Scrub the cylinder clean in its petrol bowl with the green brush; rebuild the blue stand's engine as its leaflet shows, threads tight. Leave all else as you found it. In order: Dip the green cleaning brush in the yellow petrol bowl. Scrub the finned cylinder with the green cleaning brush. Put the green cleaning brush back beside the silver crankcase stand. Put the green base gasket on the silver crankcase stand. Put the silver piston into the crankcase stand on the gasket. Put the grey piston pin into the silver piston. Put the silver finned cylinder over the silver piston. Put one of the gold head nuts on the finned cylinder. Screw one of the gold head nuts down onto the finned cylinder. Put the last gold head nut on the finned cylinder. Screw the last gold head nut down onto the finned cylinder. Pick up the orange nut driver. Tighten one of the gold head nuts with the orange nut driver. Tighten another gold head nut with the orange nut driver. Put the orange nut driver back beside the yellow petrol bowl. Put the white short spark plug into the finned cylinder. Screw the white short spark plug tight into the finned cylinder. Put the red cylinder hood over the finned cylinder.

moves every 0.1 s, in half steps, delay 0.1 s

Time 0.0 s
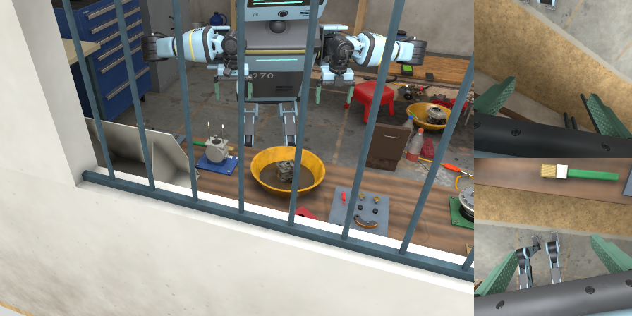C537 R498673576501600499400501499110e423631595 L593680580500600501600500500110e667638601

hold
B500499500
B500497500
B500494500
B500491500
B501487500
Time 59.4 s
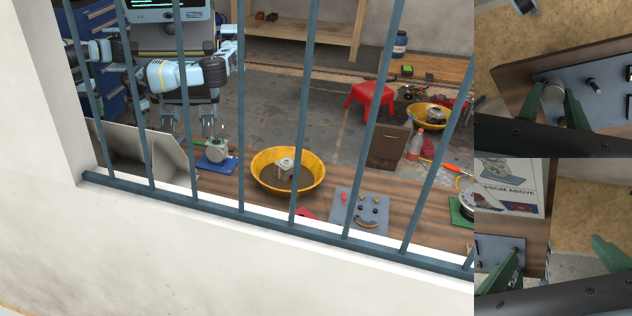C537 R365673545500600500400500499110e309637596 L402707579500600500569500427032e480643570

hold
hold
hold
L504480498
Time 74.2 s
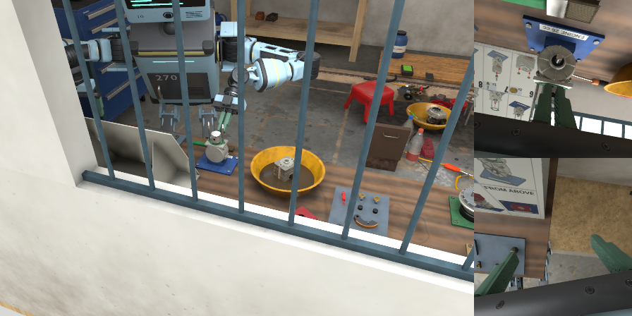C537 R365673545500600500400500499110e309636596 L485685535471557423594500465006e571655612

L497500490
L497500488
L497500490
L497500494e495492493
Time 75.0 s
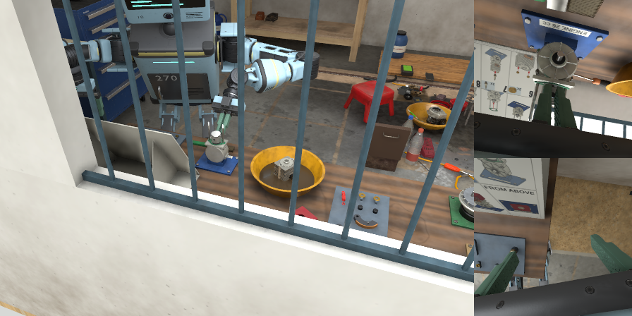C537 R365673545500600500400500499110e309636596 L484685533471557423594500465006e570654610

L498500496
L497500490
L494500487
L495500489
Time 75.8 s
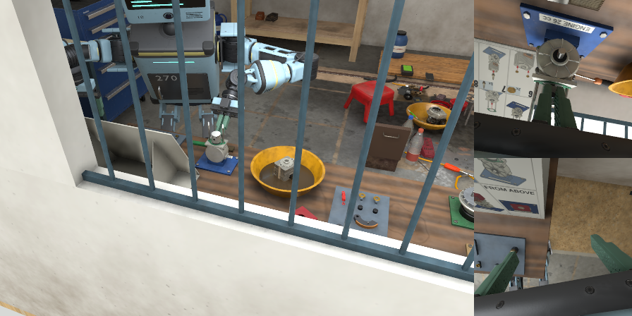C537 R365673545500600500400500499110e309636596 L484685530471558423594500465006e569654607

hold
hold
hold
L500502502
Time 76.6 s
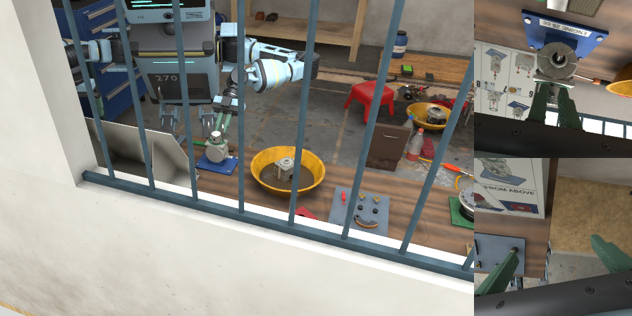C537 R365673545500600500400500499110e309636596 L485685533471557423594500465016e570654609

hold
L500500500500500500484
L500500500
hold
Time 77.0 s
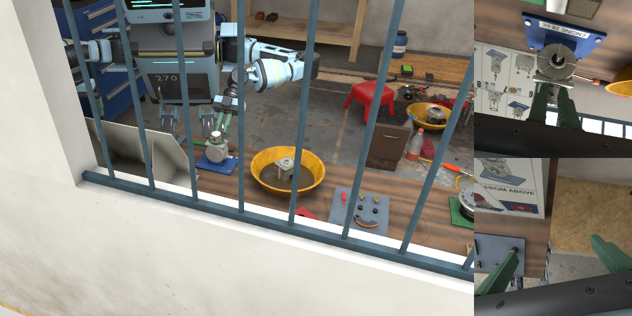C537 R365673545500600500400500499110e309636596 L485685534471557423594500465001e570654610

hold
L500500498
L497500492
L492500485
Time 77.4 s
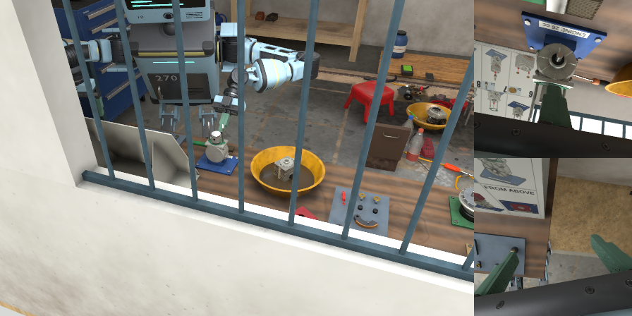C537 R365673545500600500400500499110e309636596 L485685533471557423594500465000e570654610

L492500481
L494500483
L497500488
hold
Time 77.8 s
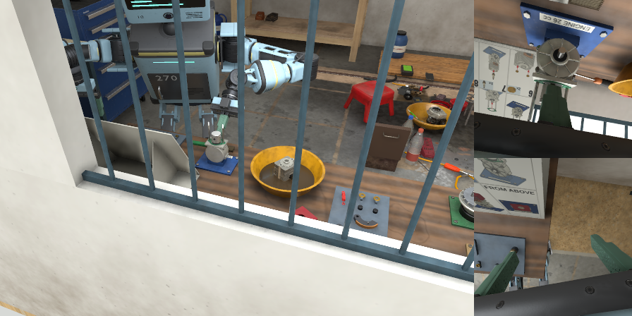C537 R365673545500600500400500499110e309636596 L483685530471557423594500465000e569655607

hold
hold
L510500519502502500500
L524500531504504498540
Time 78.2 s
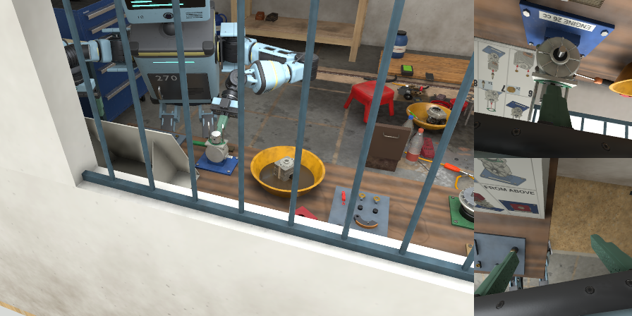C537 R365673545500600500400500499110e309636596 L484685531471558424593500464000e569654608

L546500511515508492540
L562500481529516487540
L574498459534522484540
L581496450536524482540e495472489
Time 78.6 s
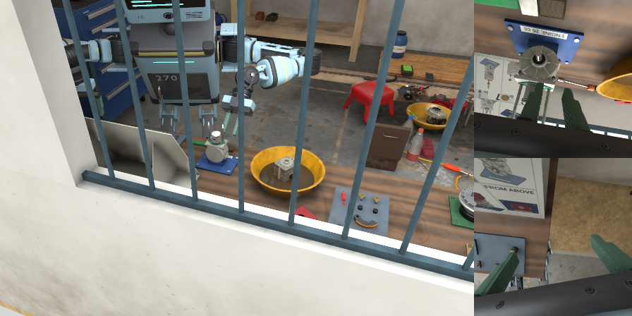C537 R365673545500600500400500499110e309636596 L497685529469573439589499455044e572650614

L585494450538524477531
L589492449539526475500
L583496450537526473500
L581496452533524474500
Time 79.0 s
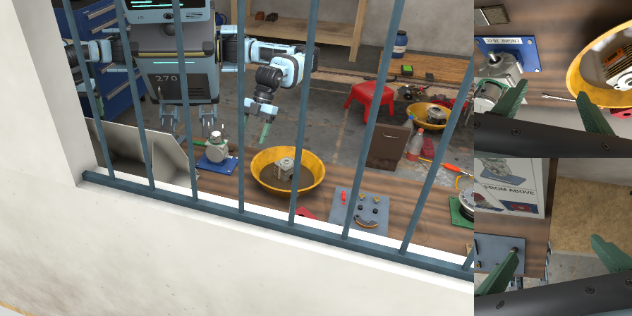C537 R365673545500600500400500499110e309636596 L516683518474591467579500438075e566645603

L577494457529522474500
L572494459525518475500e438472439
L566496462523518473500
L562498464521516475500
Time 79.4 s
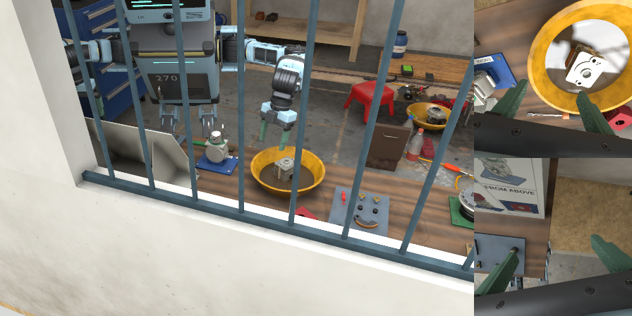C537 R365673545500600500400500499110e309636596 L532682509488599490568501427075e553640590

L553508470518514478500
L543518475512512482500
L525516487507506487500
hold
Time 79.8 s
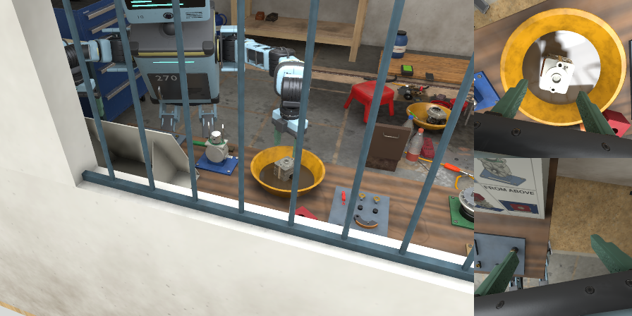C537 R365673545500600500400500499110e309636596 L541684504499600500562501421075e541640580

hold
hold
L502524498
L502546498
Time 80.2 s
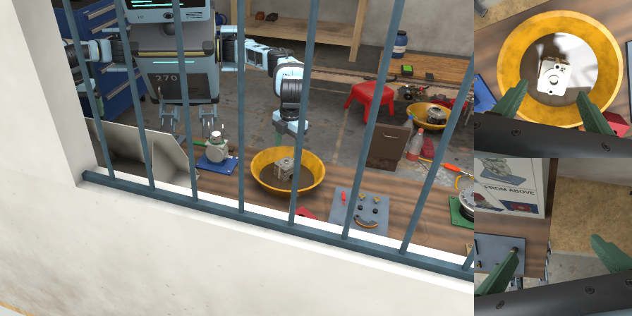C537 R365673545500600500400500499110e309636596 L541686503500600500562500421075e541640580

L502552500
L502544500
L502538500
L500532500
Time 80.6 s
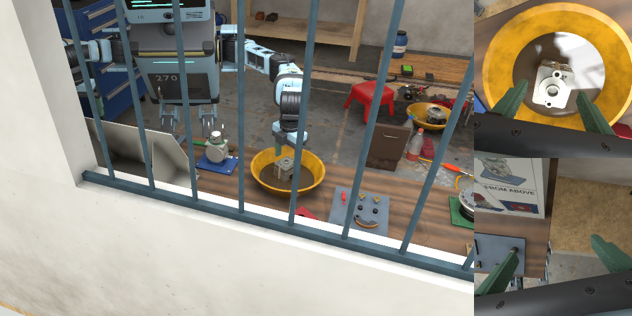C537 R365673545500600500400500499110e309636596 L541696503500600500562500421075e542646581

L500530500
L500526500
L500516500
hold
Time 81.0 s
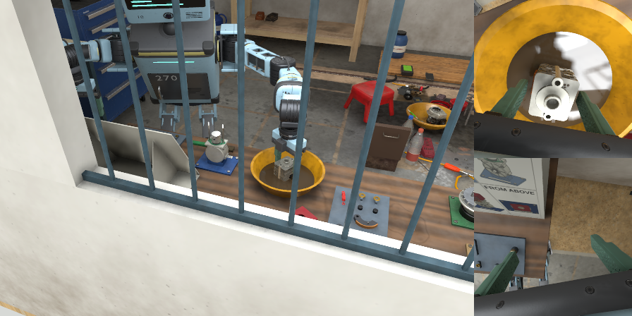C537 R365673545500600500400500499110e309636596 L542701503500600500562500421075e543648581

L500500500
L500500500500500500460
L500500500500500500460
L500500500500500500460
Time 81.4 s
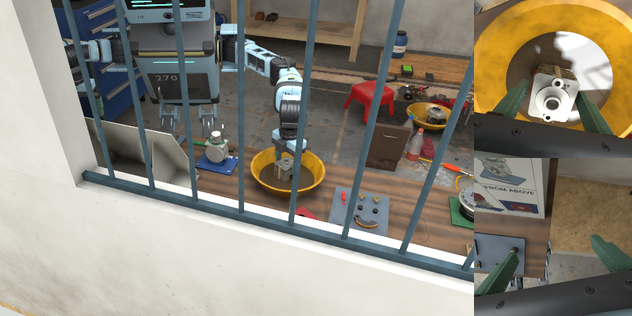C537 R365673545500600500400500499110e309636596 L542701503500600500562500421058e543648581

L500500500500500500460
L500500500500500500490
L500500500500500500490
L500500500500500500490
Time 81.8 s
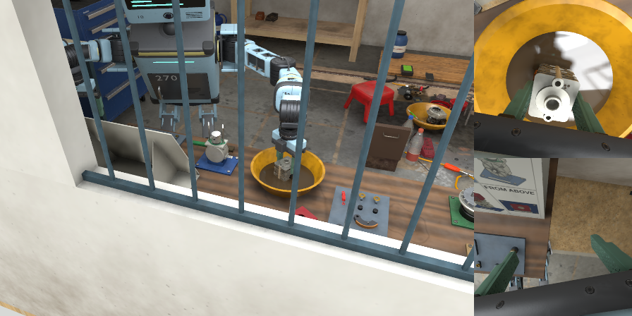C537 R365673545500600500400500499110e309636596 L541701503500600500562500421055e543648581

hold
hold
hold
hold
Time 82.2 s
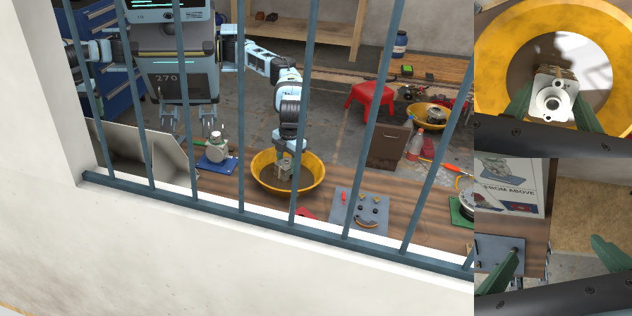C537 R365673545500600500400500499110e309636596 L541701503500600500562500421055e543648581

L498482500500502500500
L492462503500504500500e500474502
L471444509500514500500
L452436518500524500500
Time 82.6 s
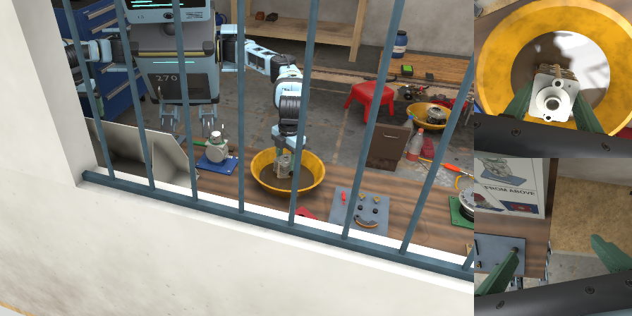C537 R366673545500600500400500499110e309636596 L540696504500600500560500420055e543646581

L434428524500534500500
L423420529500542500500
L415418532500544502500
L415418530500544502500e488460503
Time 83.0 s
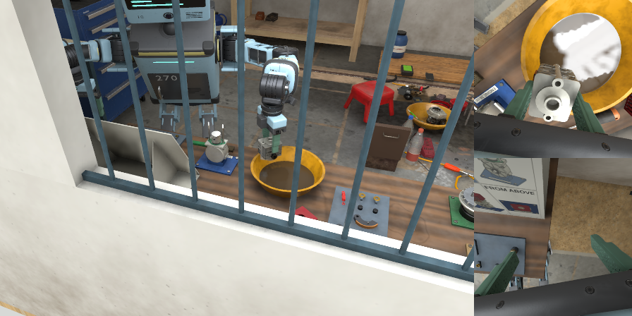C537 R365673545500600500400500499110e309636596 L525680509501600500536500407055e545639583

L415418530500546500500e480458498
L415418532500546500500e473460493
L413420532500544500500e467460492
L409426533500544502500e463462490
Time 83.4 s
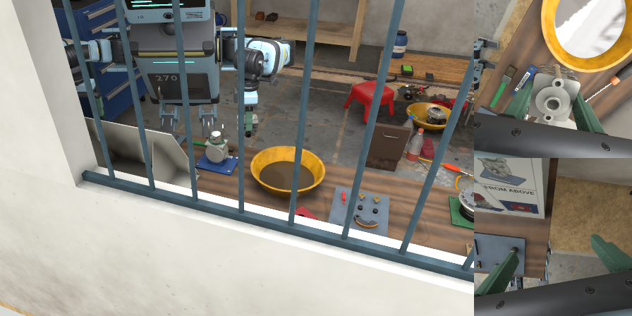C537 R365673545500600500400500499110e309636596 L506663516500600500502500400055e541630583

L403448536500544500500e463472490
L403472536500542500500e464484488
L423502529502532500500e477500491
L450520518500520502500e489508491
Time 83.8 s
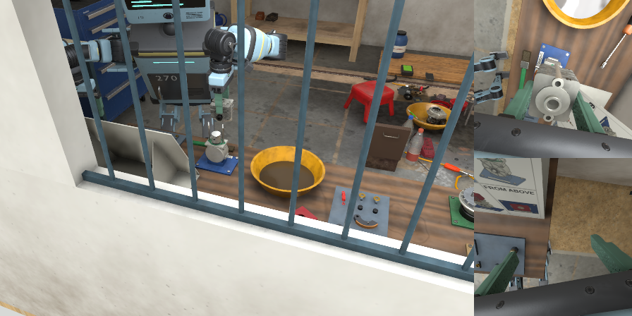C537 R365673545500600500400500499110e309636596 L484654524500600500469500405055e532624580

L479520507
hold
L500498500500500500500
hold
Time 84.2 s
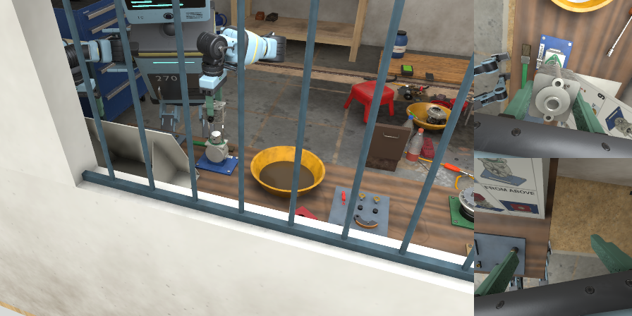C537 R365673545500600500400500499110e309636596 L482657525499600500465500406055e532626579

hold
L502498498
L504498498502498500500
hold
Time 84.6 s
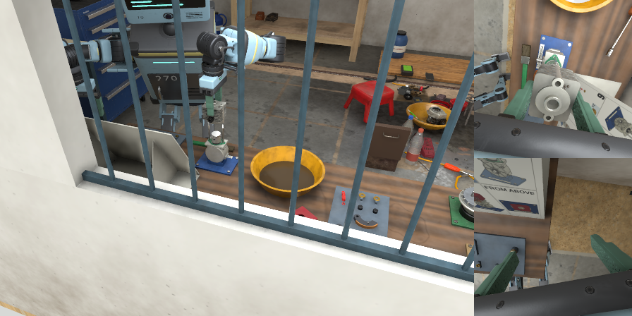C537 R365673545500600500400500499110e309636596 L482657524500600501466500406055e532626579

L502498500
hold
hold
L500502500
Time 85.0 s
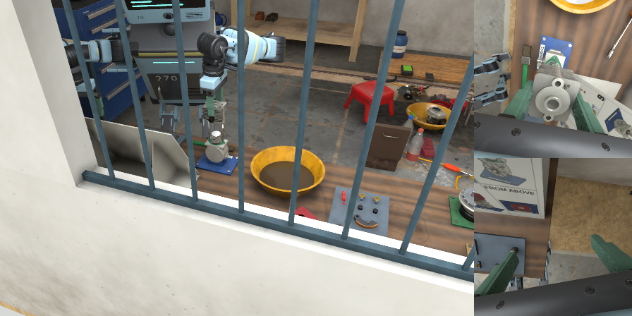C537 R365673545500600500400500499110e309636596 L482657524500600501466501406055e532626579

L500506500500500498500
hold
L500502500
L500506500
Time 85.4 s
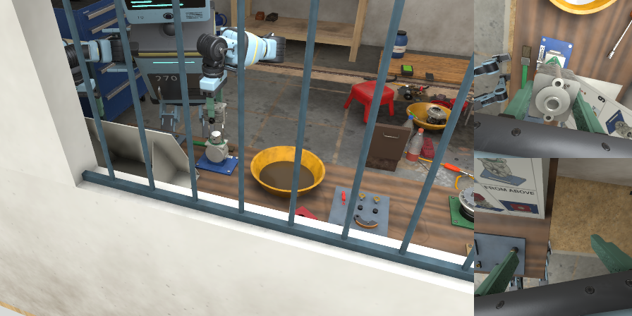C537 R365673545500600500400500499110e309636596 L482658524501600501466501406055e532626579

L500512502
L500516502
L500516500
hold
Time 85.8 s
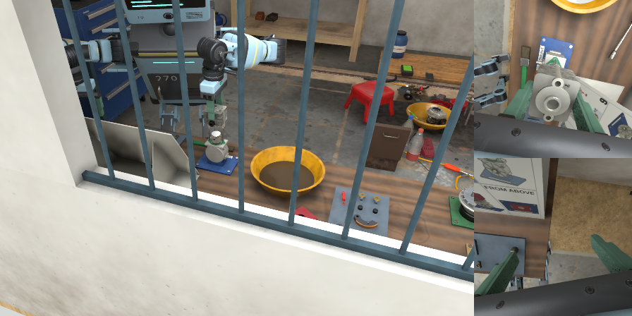C537 R365673545500600500400500499110e309636596 L482661524501600501466501406055e533628579

hold
L500498500
hold
L500502500
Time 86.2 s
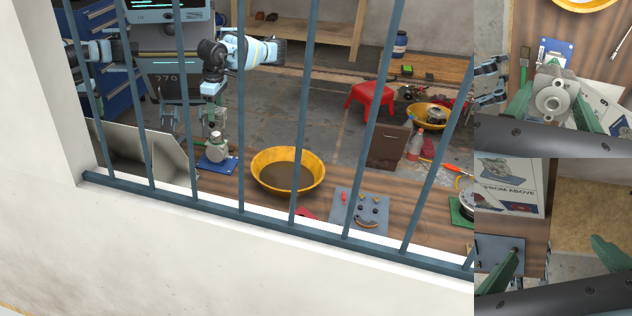C537 R365673545500600500400500499110e309636596 L482662524501600501466501406055e533628579

L500516500
L500532500
L500534500
L500530500
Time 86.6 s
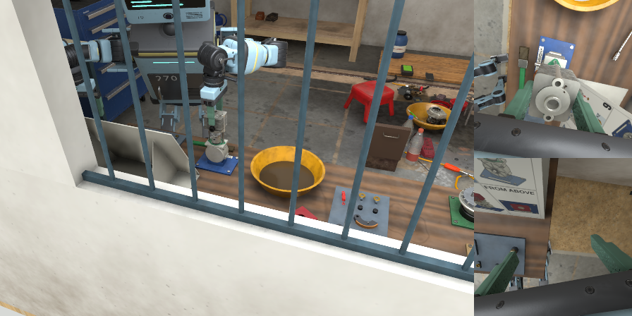C537 R365673545500600500400500499110e309636596 L482668524500600501466501406055e534631579

L500524500e508508503
L500522500e506502503
L500524500
L500530500
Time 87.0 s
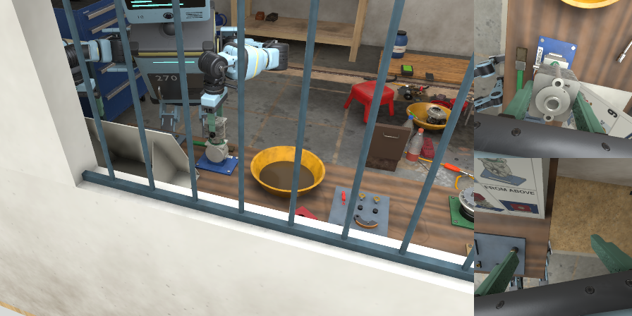C537 R365673545500600500400500499110e309636596 L482674524501600501466501406055e535633579

L500528500
L500520500
L500510500
hold
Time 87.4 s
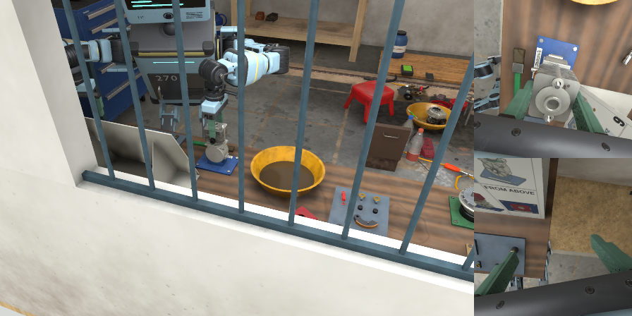C537 R365673545500600500400500499110e309636596 L482678524500600501466501406055e536635579

hold
L500504500500500500518
hold
hold
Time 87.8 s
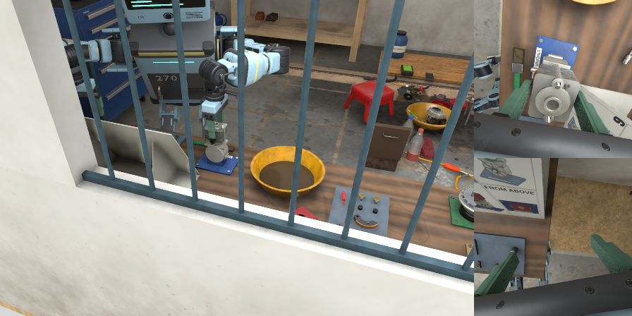C537 R365673545500600500400500499110e309636596 L482679524500600500466500406071e536636579

hold
hold
hold
L500474500
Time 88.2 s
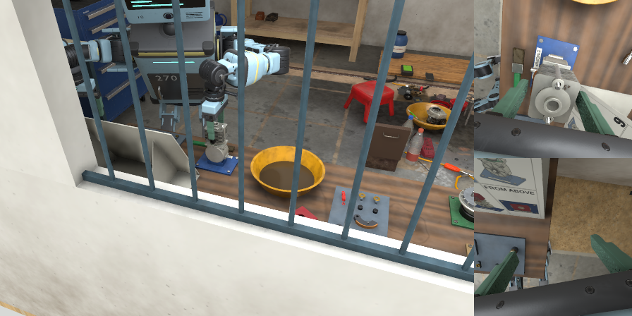C537 R365673545500600500400500499110e309636596 L482679524500600501466501406073e536636579

L496446502500498500500
L482440514500496500500
L465448530500492500460
L439464549500484500460e482472500
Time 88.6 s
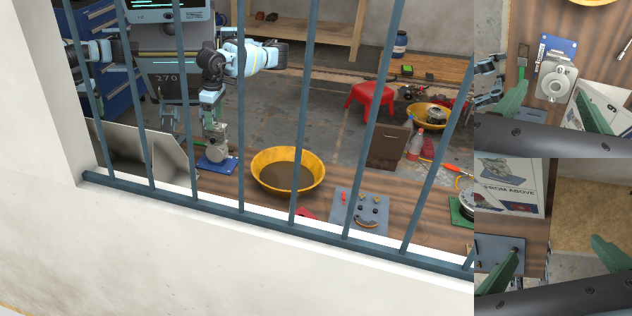C537 R365673545500600500400500499110e309636596 L480668527500600501468501405073e535632579

L417484566500478500460e475474497
L410516573500476500466e473490491
L414542571500476500500e472504487
L415560568500476502500e466514482
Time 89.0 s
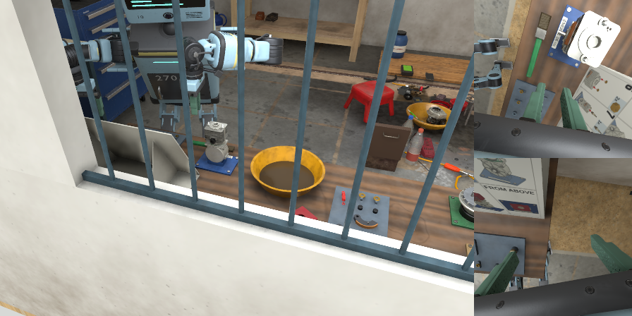C537 R365673545500600500400500499110e309636596 L462668541501600500484500401020e530627578

L417562566500478502500e462512482
L417566566502478502500
L417564566502476502500
L419564566500476500500
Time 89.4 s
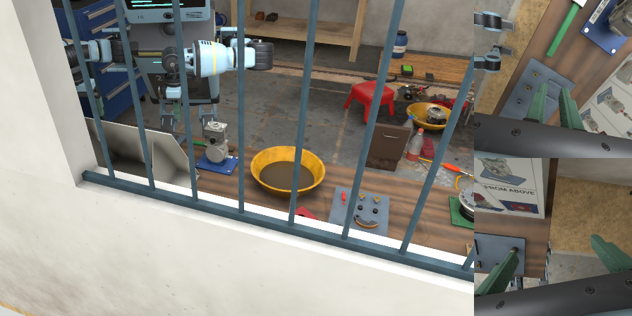C537 R365673545500600500400500499110e309636596 L441683557500600500504500400020e518631572

L423562563500478500500
L441556547500484502500
L463550531500490502500e465518492
L484528514e486504498
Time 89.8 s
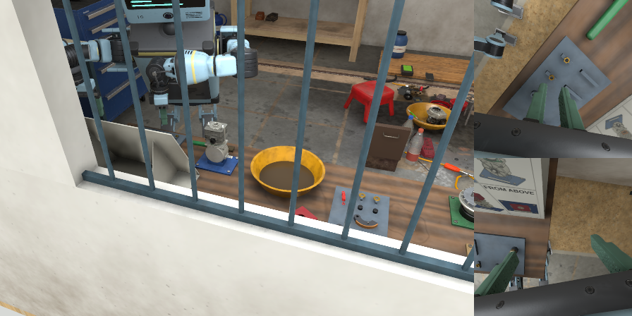C537 R365673545500600500400500499110e309636596 L429695567500600500515500401020e508635570

L495510505
hold
hold
hold
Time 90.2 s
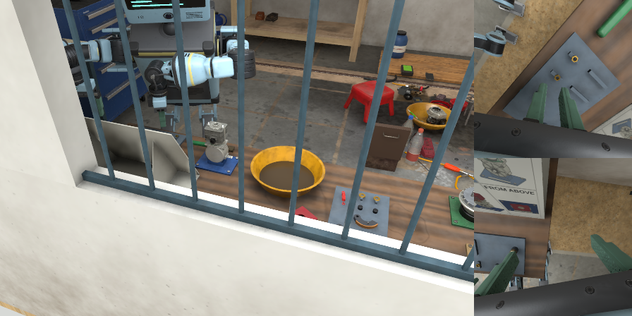C537 R365673545500600500400500499110e309636596 L428697568500600500517500401020e505635569

hold
L501526494500498500500
L503552490
L501554492
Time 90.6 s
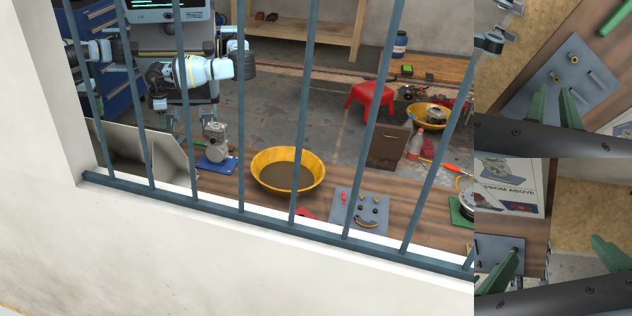C537 R365673545500600500400500499110e309636596 L428703567500600500517500402020e505639569

L500540496500498500500
L500522498
L500508500500500500500
L500502500
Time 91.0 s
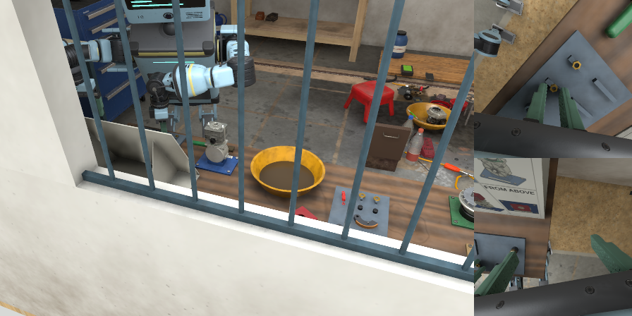C537 R365673545500600500400500499110e309636596 L428708567500600500518500402020e505642568

L500502500500500500480
hold
hold
hold
